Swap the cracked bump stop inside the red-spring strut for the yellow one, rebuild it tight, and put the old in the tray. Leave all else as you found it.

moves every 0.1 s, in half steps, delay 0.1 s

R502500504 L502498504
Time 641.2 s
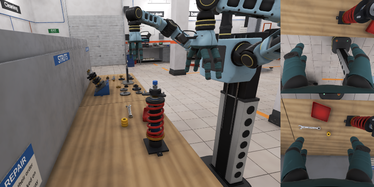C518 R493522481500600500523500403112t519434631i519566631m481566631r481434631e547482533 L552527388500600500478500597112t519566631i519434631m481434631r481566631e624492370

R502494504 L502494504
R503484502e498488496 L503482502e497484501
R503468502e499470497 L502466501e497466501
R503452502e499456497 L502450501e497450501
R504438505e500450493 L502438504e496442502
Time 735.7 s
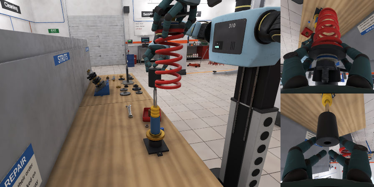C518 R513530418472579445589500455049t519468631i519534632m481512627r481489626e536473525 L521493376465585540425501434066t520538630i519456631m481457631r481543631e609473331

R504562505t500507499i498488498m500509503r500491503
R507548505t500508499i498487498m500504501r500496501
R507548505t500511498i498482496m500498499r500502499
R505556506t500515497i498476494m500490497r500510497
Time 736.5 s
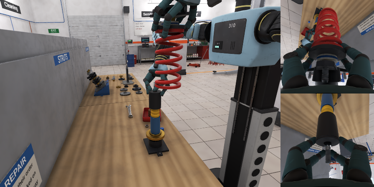C518 R513555418473579445589500455049t519468631i519534631m481511626r481491626e533485522 L521493376465585540425501434066t520538630i519456631m481457631r481543631e609473331

R505572506t500509499i498485497m500509503r500491503
R504558505t500507499i498487498m500510503r500490503
R504544505t500506499i498488498m500508502r500492502
R504532505t500508499i498486498m500504501r500496501
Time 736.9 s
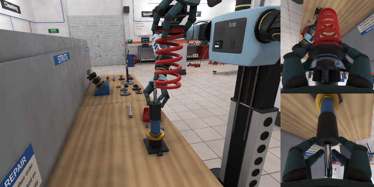C518 R513568418473579445589500455050t519468631i519534631m481519629r481482629e533493519 L521493376465585540425501434066t520538630i519456631m481457631r481543631e609473331

Rt500511498i498481496m500497499r500503499
Rt500515497i498475494m500490497r500510497
R504500505t500517496i498472492m500487495r500513495
Rt500516497i498474494m500491497r500509497
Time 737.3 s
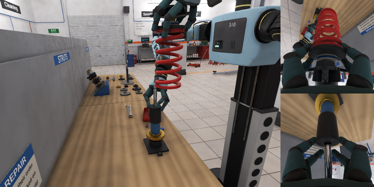C518 R513571418472579445589500455049t518468631i519534631m481516629r481485628e533495519 L521493376465585540425501434066t520538630i519456631m481457631r481543631e609473331

Rt500513497i498477495m500499499r500501499
Rt500509499i498485498m500503502r500497502 L505488506
Rt500503500i499495500m500502501r500498501 L502488521
R505500506t500499500i500501500m500501500r500499500 L499488540
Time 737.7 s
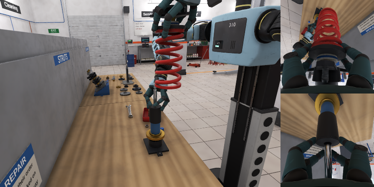C518 R513571418472579445589500455050t518468631i519534631m481512627r481489627e533495519 L521493376465585540425501434066t520538630i519456631m481457631r481543631e609473331

R513500523t500497500i500503500m500503500r500497500 L495488567
R523500545t500495500i500505500m500505500r500495500 L492488586
R532502578503502499500t500487499i500513499m500523503r500476503 L491488601
R533508600508502496500t500504500i500495500m500512504r500487504 L492488606
